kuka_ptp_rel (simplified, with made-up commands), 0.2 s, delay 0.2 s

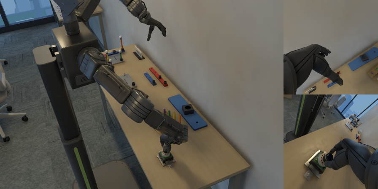R joints 57 79 -109 86 138 -50 -125, 295 -404 75, -1 1 -100, -12 99 1, 11, tips 11 22 104, 14 55 105, 5 38 58, -8 35 52, -18 34 47. L joints 135 16 -114 110 90 -67 93, 474 -16 482, 0 0 -100, -100 0 0, 81, tips 13 10 103, 18 -89 104, 3 -90 105, -11 -90 102, -24 -88 86. Torso joints 877. Base. Camera -116 -1227 1079, 29 76 -58, 90 -42 -9

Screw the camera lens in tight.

R: GRIP(19.1)
R: SET_thumb({thumb_x -1.1, thumb_y -2.4, thumb_z 0.1})
R: SET_index({index_x 2.5, index_y 1.7, index_z 0.3})
